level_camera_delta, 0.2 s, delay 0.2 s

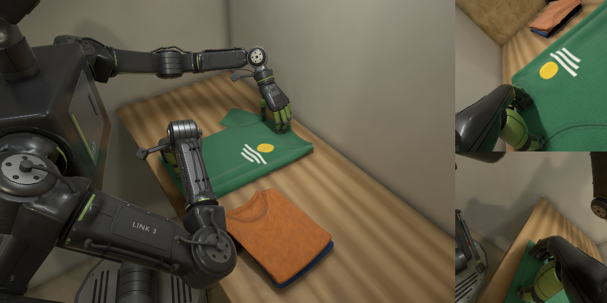R -193 645 640, 0 100 2, -51 -2 86, 63, tips 15 8 124, 21 85 125, 4 86 125, -12 86 122, -27 88 109. L 119 645 831, 1 100 0, -52 1 85, 62, tips 15 -8 125, 21 -85 126, 4 -85 125, -12 -86 121, -28 -88 109. Base. Camera 661, -3 68 73, 100 5 0

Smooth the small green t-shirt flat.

R500503500500500500488t500505500i500492500m500493500r500493500l500492500 L503503495500500500489t500494500i500506500m500507500r500507500l500507500 B500500500
